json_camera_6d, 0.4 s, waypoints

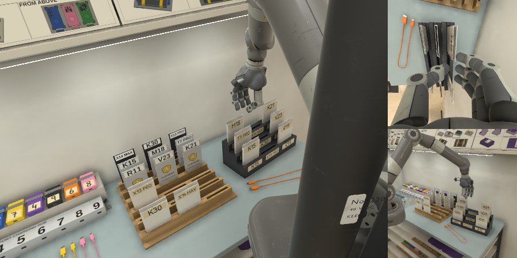R 212 -97 993, -2 73 68, -57 -57 60, 12, tips 0 -19 176, 30 17 178, 0 17 179, -30 16 179. Camera 735, -11 -84 -53
{"arm": {"position": [0.212, -0.097, 0.993], "rotation": [-0.822, 0.378, -0.426, -0.569, -0.567, 0.596], "gripper": 0.012, "thumb": [0.000, -0.019, 0.176], "index": [0.030, 0.017, 0.178], "middle": [0.000, 0.017, 0.179], "ring": [-0.030, 0.016, 0.179]}}

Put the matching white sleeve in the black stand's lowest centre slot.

{"arm": {"position": [0.093, -0.027, 0.935], "rotation": [-0.828, 0.371, -0.421, -0.561, -0.564, 0.606], "gripper": 0.012, "thumb": [0.000, -0.019, 0.176], "index": [0.030, 0.017, 0.178], "middle": [0.000, 0.017, 0.179], "ring": [-0.030, 0.016, 0.178]}}
